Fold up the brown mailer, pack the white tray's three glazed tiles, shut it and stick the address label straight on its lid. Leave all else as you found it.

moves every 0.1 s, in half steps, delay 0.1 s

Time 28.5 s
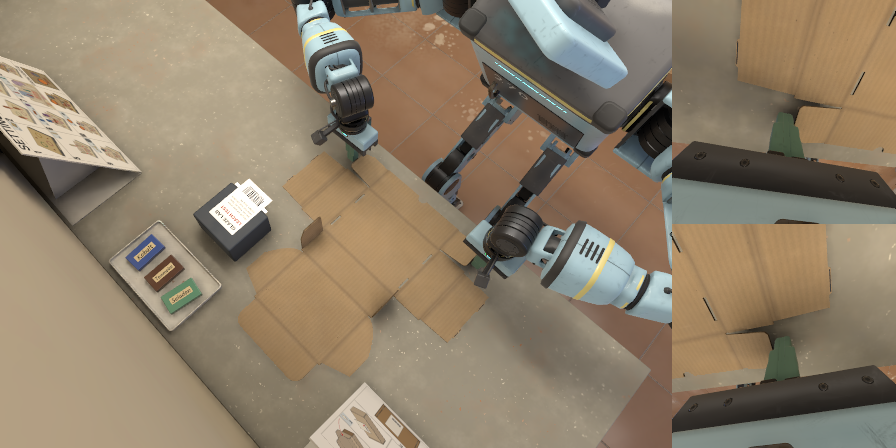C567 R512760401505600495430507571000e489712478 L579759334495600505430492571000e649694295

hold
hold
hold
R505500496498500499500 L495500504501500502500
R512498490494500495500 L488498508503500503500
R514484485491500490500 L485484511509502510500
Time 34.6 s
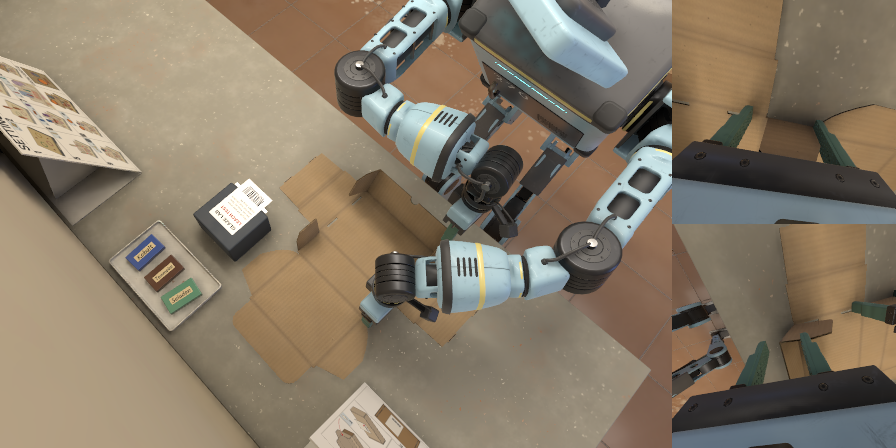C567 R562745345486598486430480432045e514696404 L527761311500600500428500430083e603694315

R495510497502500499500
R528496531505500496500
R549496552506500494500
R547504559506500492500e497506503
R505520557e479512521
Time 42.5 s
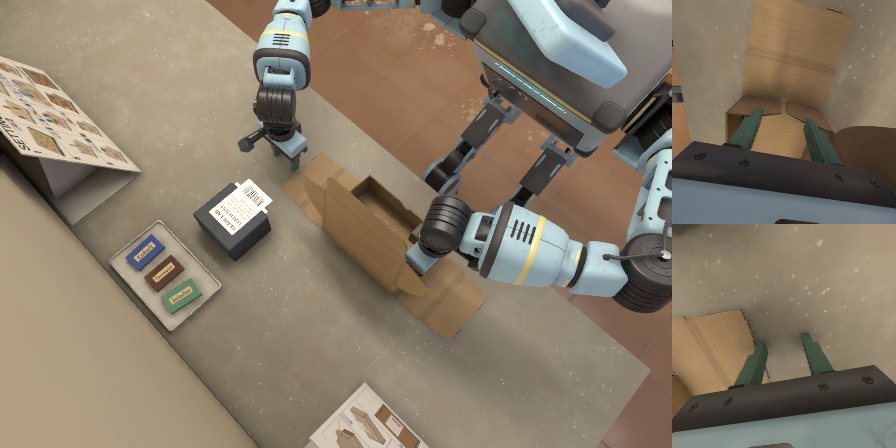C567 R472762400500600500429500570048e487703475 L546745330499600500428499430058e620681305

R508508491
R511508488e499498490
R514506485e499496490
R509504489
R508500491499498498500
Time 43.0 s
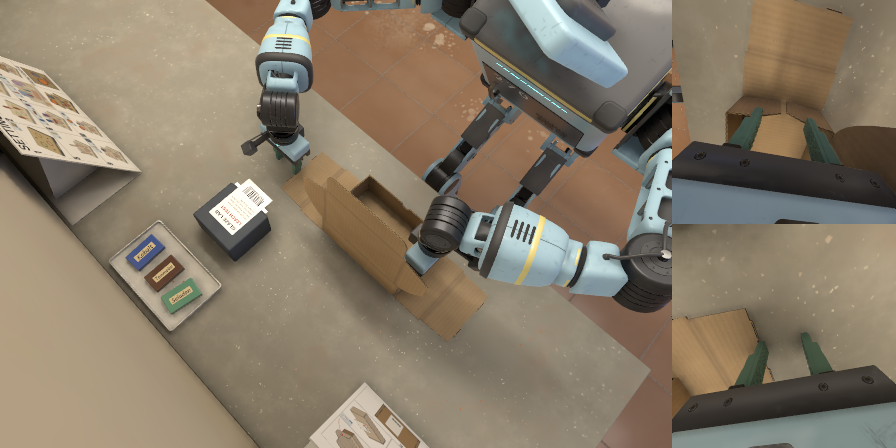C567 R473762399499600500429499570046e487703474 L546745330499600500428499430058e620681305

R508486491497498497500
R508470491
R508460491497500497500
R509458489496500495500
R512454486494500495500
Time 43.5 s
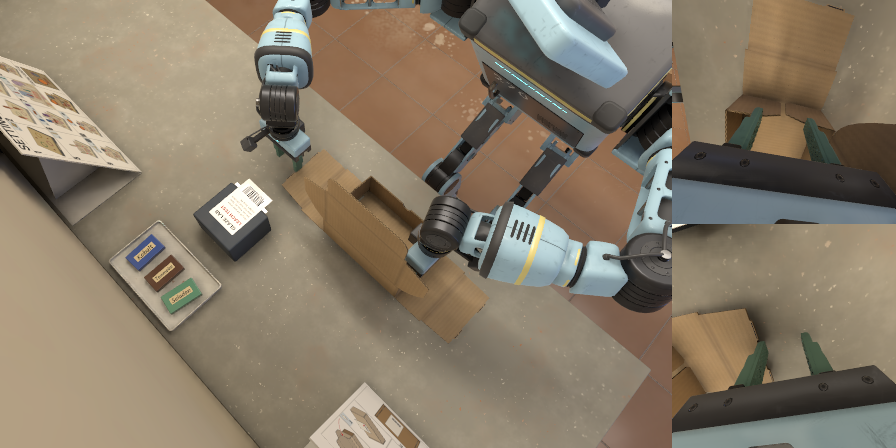C567 R474756398501600499429502570047e487701474 L546745330499600500428499430058e620681305

R516452483494500495500
R519460482496498495500
R519466482496498495500
R519476482496500495500
R521486481496500495500
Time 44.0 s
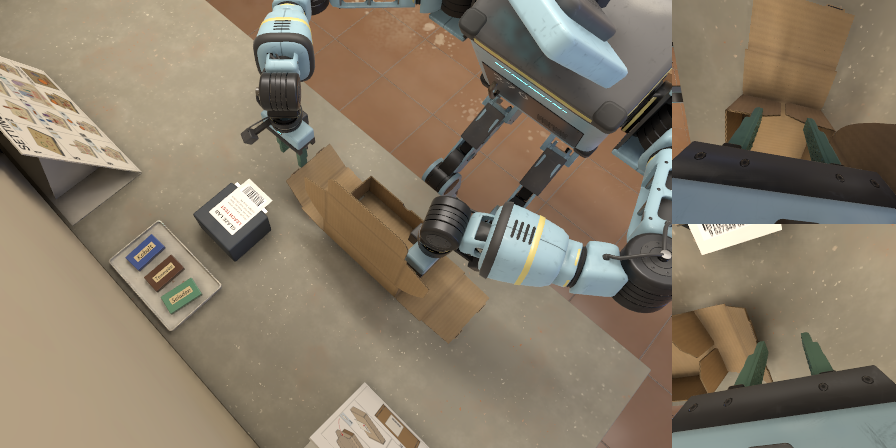C567 R478746394505600495429507570047e486698472 L546745330499600500428499430058e620681305

R523500478493498492500
R521514479488498487500e501508502
R518528482487500485500e501512510
R516536485487500485500
R518534484490500488500
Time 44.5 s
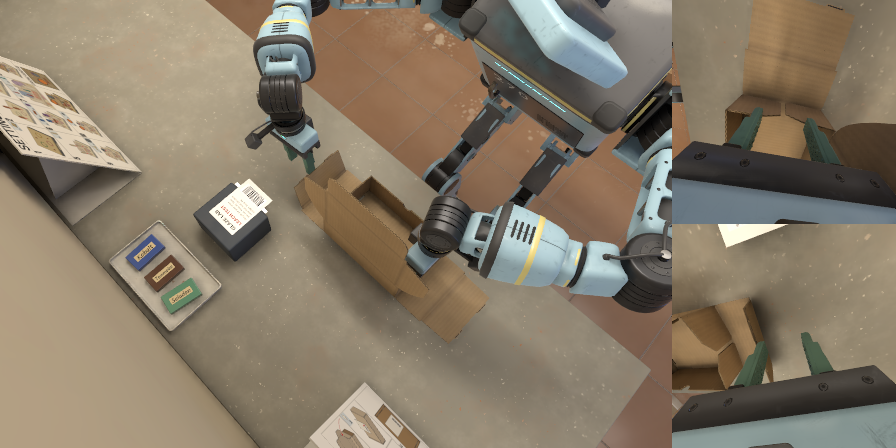C567 R483748389514598487430519569047e486699472 L546745330499600500428499430058e620681305

R514516485491500492500
R508506491
R503504495
hold
hold
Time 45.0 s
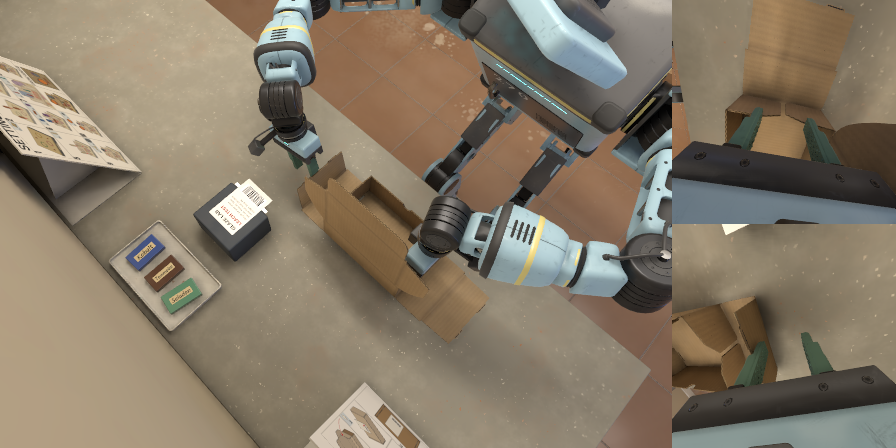C567 R485751387518597481431526567047e487702473 L546745330499600500428499430058e620681305

hold
R509490489499500498500
R521478479499500496500
R527472473496500495500
R532474467494500494500
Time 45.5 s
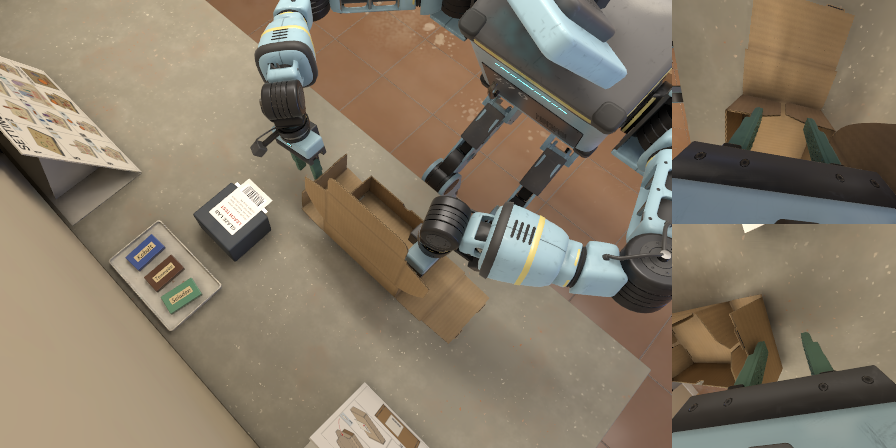C567 R488748384520596481431528567047e486702471 L546745330499600500428499430058e620681305

R542476458491498490500
R553480448488500489500
R556492445484502488500e501508477
R556506445480502489500e502512485
R547514454484506503500
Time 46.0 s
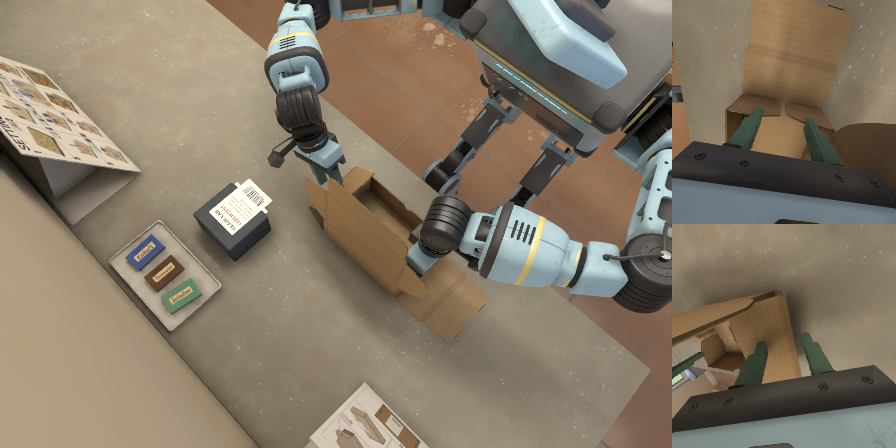C567 R500744372528591469435542564048e486703465 L546745330499600500428499430058e620681305

R536516462486510517500
R524516470488512531500 L502512499
R514520477491514540500 L502508499
R504524486497514559500 L502504499
R494528495501512573500 L500500500
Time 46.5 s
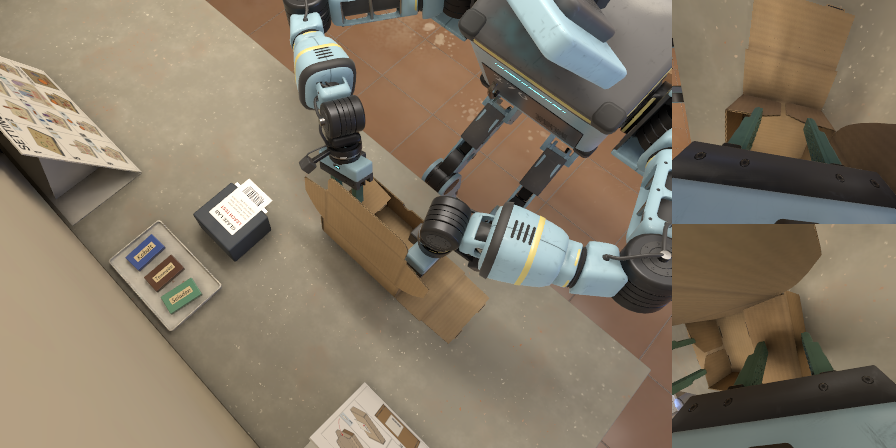C567 R508748363501591458432532566048e487704461 L546745330499600500428499430059e620681305

R482532503493510573500
R474534512485506561500
R479528513488502535500
R489520505496502514460
R494512502501502504460
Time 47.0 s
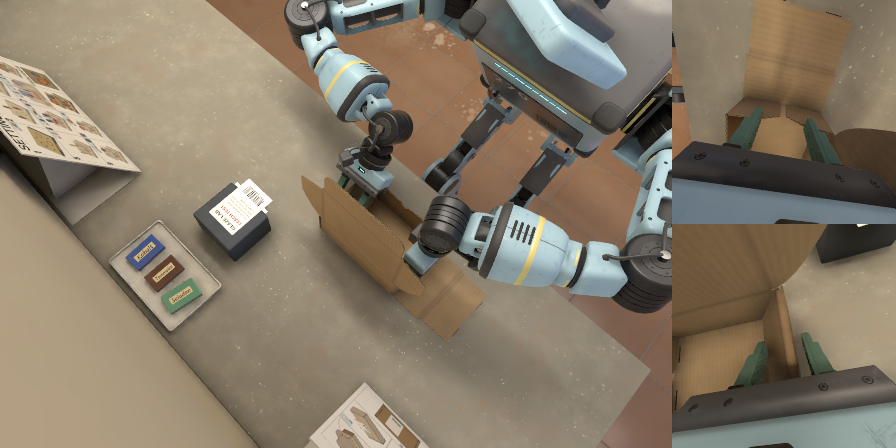C567 R505755365456576453428501569048e488707455 L546745330499600500428500430058e620681305

R496504501502500499460
R500502500502498499490
R502502499502498499490
R504504499502500501492
R500500500501500502490
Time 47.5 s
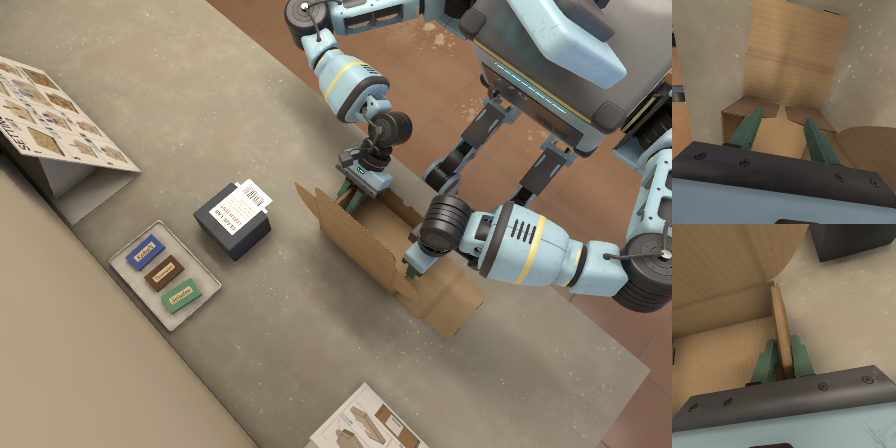C567 R504756365456577453428501570017e488708455 L546744330499600500428499430058e620681305

R501502498500498500494e499492498
R501502498500498500495
R501502498499500498495
R501502498499500498495
hold
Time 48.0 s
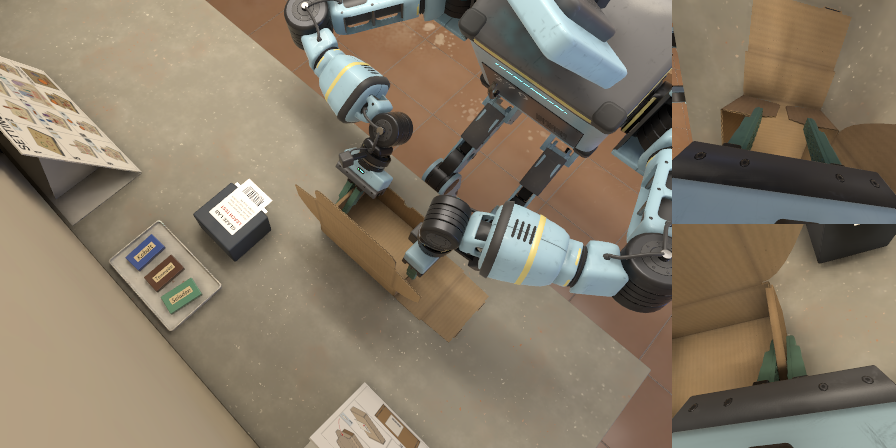C567 R504755365455576454429500570009e488707455 L546744330499600500428499430058e620681305

hold
R501508498
R501512498
R501514498
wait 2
R501522498499498498508 L502506499
R501528498 L502504499
R501532498
R501532498
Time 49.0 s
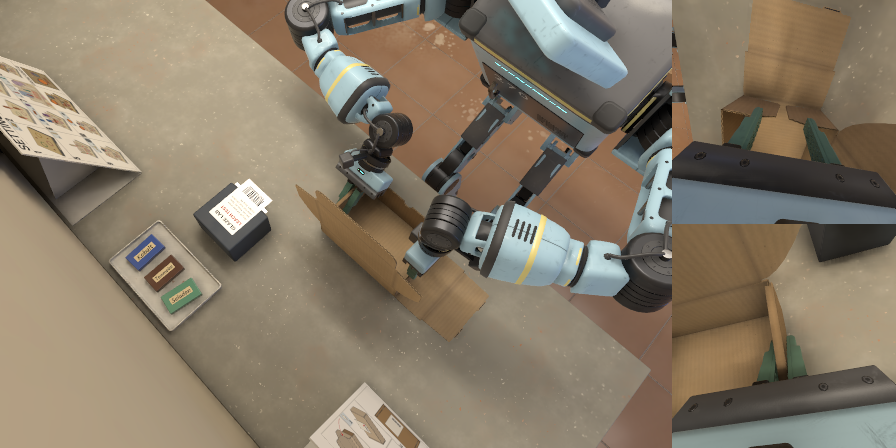C567 R504756365454576454428499570009e488707455 L547744330499600500428499430058e620681305

R501534498499500498500
R499536498498500499510 L498502499
R499536498498500499509 L498488499
R498536499 L506476498500504500497
R497536497 L541482498498526501500
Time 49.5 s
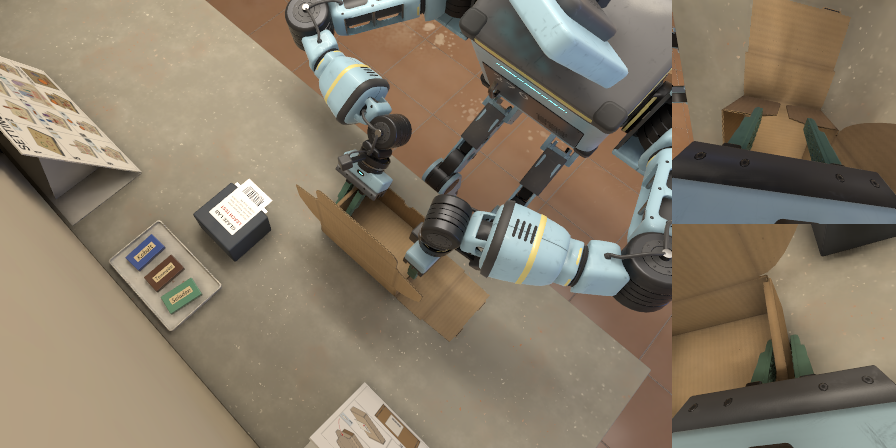C567 R505758365457578455428501569018e488708455 L547743330499600500428500430058e620680305

R495538497 L577500493497550503500
L584508481495564504497
L568510471494566502500
L548510460496566499497e563506481
L537512451498566499500e554508486
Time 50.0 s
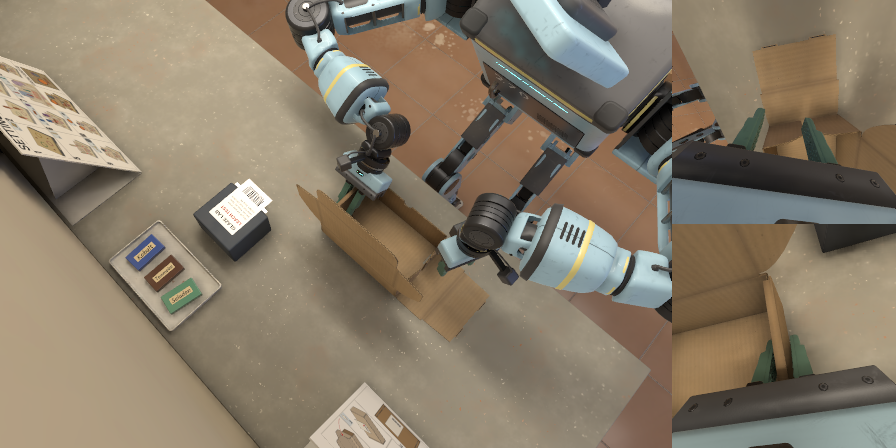C567 R505758365459579455428502569018e488708455 L564742327496600497405495468052e637680298

L531516443498566499500e551510491
R493534498496502507497 L527520437499566496500e545514490
R493522498 L523518432499566496500e538514493
R493510498 L523520430501566496500e532512494
R495508497 L521522433501562496500
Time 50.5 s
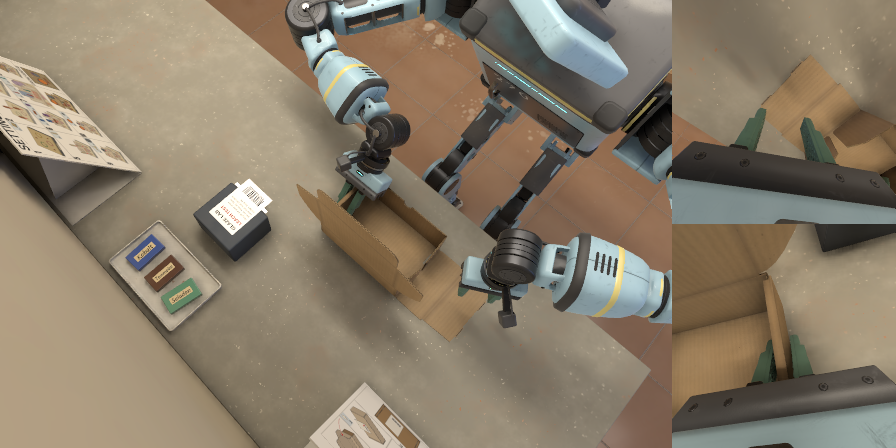C567 R505758365459579455428501569018e488708455 L573745311496600497404497529049e650683295

R495510497495502506497 L517520434503558495500
L512518444503548495500
R496512499499502504497 L509516455503536495500
L504508474501520498500
R498514499499502502497
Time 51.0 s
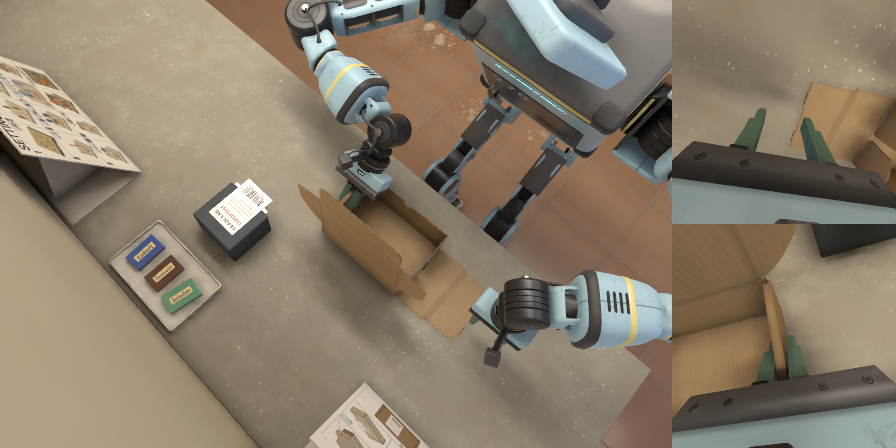C567 R505757365457578454428500569010e488708455 L577750296499600500428499570049e654687295

hold
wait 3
L498502499
hold
L498502499
L498502499
